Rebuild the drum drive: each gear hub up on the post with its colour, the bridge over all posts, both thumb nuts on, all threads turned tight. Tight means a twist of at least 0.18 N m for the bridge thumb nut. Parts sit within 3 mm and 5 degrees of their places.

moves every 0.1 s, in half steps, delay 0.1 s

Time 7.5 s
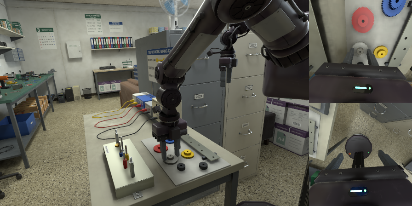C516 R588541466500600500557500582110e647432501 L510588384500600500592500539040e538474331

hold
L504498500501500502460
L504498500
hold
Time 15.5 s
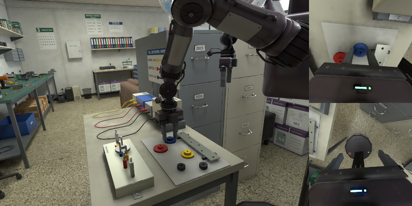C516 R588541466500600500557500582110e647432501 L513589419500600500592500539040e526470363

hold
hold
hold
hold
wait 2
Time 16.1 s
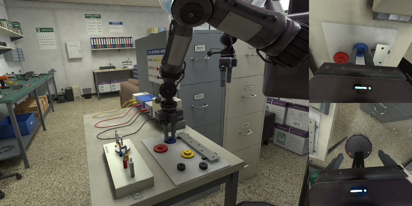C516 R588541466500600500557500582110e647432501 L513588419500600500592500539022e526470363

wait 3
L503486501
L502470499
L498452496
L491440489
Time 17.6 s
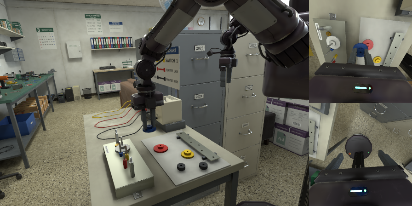C516 R588541466500600500557500582110e647432501 L490566401501600500592499539022e534463348

L432490444
L436500447
L446504456
L461504465
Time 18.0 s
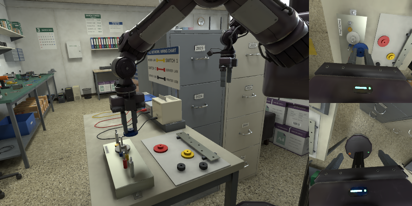C516 R588541466500600500557500582110e647432501 L474564388501600500592499539022e533463350

L474502476
L487500486
L496498495
hold
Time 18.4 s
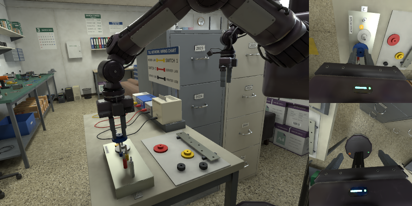C516 R588541466500600500557500582110e647432501 L468565383501600500592499539022e531465351

hold
L503502501
L504504500
L504506500
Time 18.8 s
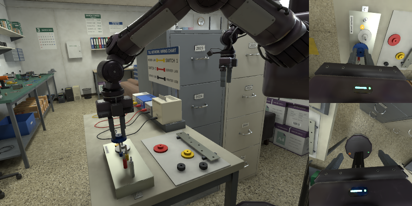C516 R588541466500600500557500582110e647432501 L467565383500600500592500539022e531465352

L503510501
L503518501
L504522498
L502528499501500502500
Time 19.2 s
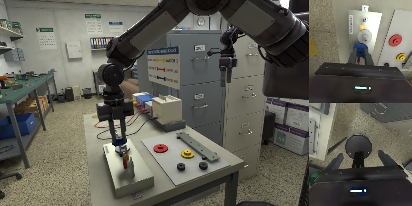C516 R588541466500600500557500582110e647432501 L467568383500600500592500539022e530467352

L503532501
L503528501
L503522501
L504514500
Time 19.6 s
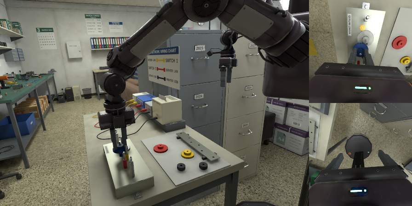C516 R588541466500600500557500582110e647432501 L467575383500600500592500539022e529470352

L503506501500500500518
L503502501
hold
hold
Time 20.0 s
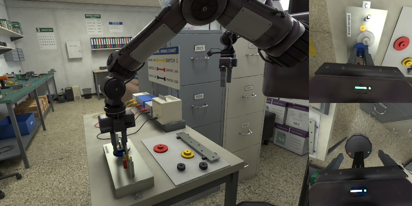C516 R588541466500600500557500582110e647432501 L467578383500600500592500540022e528471352

hold
hold
hold
hold
L504474498
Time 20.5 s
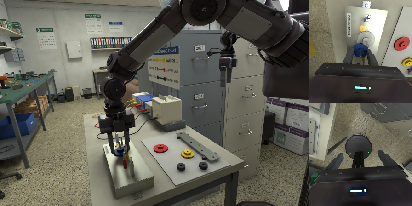C516 R588541466500600500557500582110e647432501 L467578383500600500592500539040e528471352

L506452499
L523436503
L546436506
L576460508
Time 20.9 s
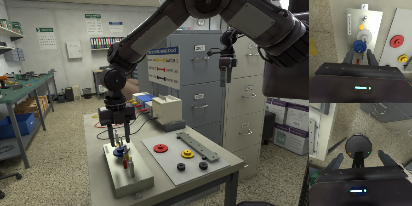C516 R588541466500600500557500582110e647432501 L469569383500600500592500539040e531467350

L600492513
L609514514
L609528514
L607536515
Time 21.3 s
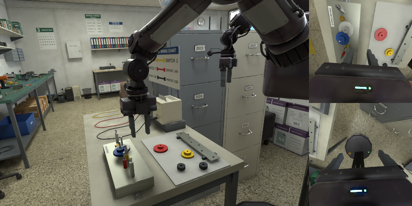C516 R588541465500600500557500582110e647432501 L489566385500600500592500539040e538465337

L605538515
L600538515e505516481
L595536513
L581530511
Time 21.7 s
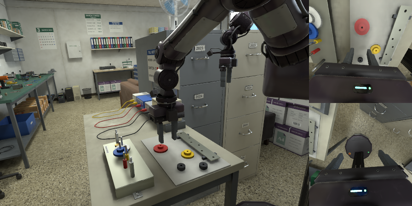C516 R588541466500600500557500582110e647432501 L511575388500600500592500539040e541470330

L562524508
L541516504
L525510502
L514504503
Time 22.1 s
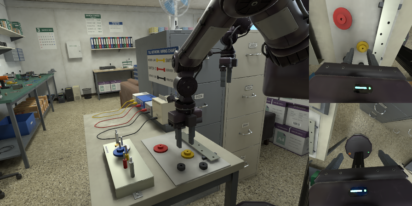C516 R588541466500600500557500582110e647432501 L525580390500600500592500539040e540472329

hold
hold
L502510499
L502522499
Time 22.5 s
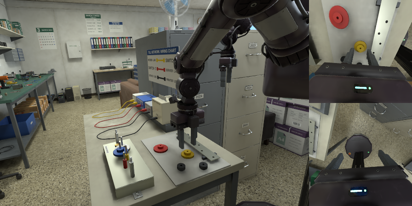C516 R588541466500600500557500582110e647432501 L526581390500600500592500539040e540473329

L503526501
L503524501
L502518499
L503512501
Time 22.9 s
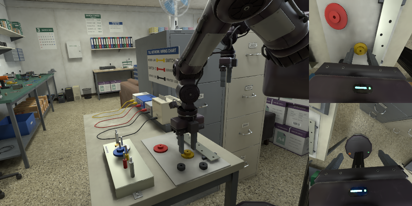C516 R588541466500600500557500582110e647432501 L526587391500600500592500539040e538474331

hold
hold
hold
L502498499500500500460
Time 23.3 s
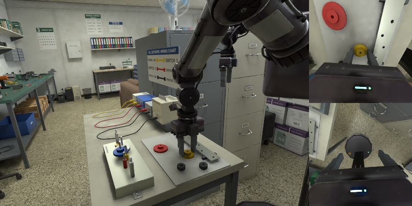C516 R588541466500600500557500582110e647432501 L526589391500600500592500539040e537474332

hold
hold
hold
hold
hold
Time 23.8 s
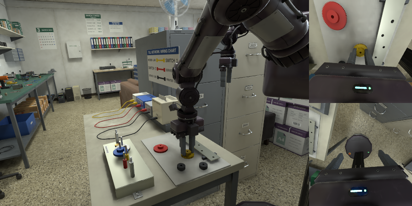C516 R588541466500600500557500582110e647432501 L526589391500600500592500539024e537474332

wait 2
L503482501
L502466499
L496448495
L482436495
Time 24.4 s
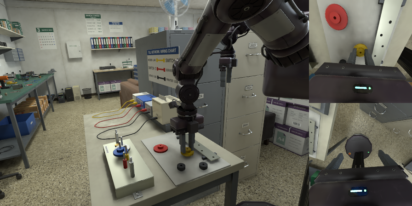C516 R588541466500600500557500582110e647432501 L526585391500600500592500539024e539474330

L453434488
L428440479
L413452475
L406460474
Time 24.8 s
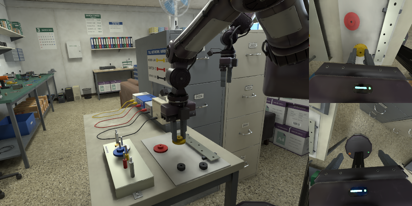C516 R588541466500600500557500582110e647432501 L516572388500600501592499539024e543471326

L406468474
L406472474
L406482474
L408494475
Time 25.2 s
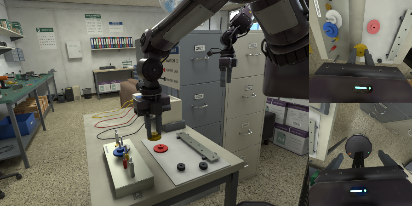C516 R588541466500600500557500582110e647432501 L497565383501600500592499539024e542466332

L423502479
L443504484
L463504490
L480500494
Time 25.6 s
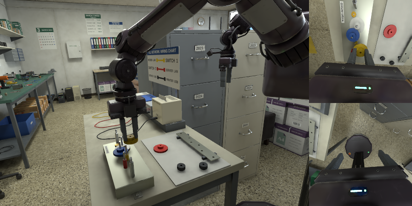C516 R588541466500600500557500582110e647432501 L476565377501600500592499539024e536465341

hold
L502498499
hold
hold
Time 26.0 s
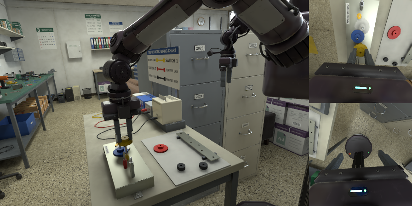C516 R588541466500600500557500582110e647432501 L473565376500600500592500539024e535465343

L504502500
L504504500
L504506498
L502508499
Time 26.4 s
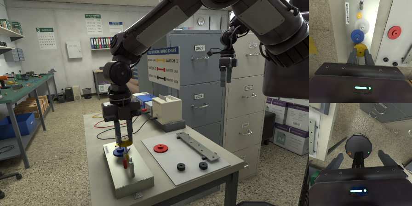C516 R588541466500600500557500582110e647432501 L474566376500600500592500539024e535465343

L503514501
L503518501
L504524498
L504524500
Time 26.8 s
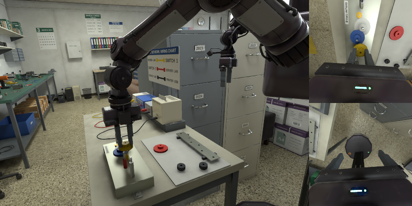C516 R588541466500600500557500582110e647432501 L473570376500600500592500539024e534467343

L503522501
L502518499
L502510499
L504506500499500503516
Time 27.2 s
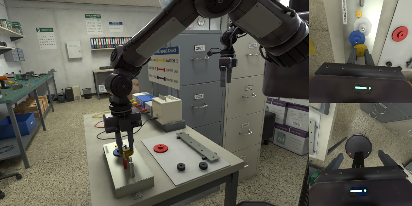C516 R588541466500600500557500582110e647432501 L473575376500600500592499539024e532469343

hold
L502498499500500500500
hold
hold
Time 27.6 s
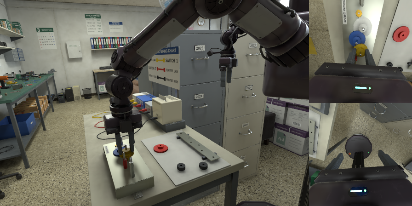C516 R588541466500600500557500582110e647432501 L473576376500600500592500539035e532469343

hold
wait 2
L504478500
L506458504
L517446514
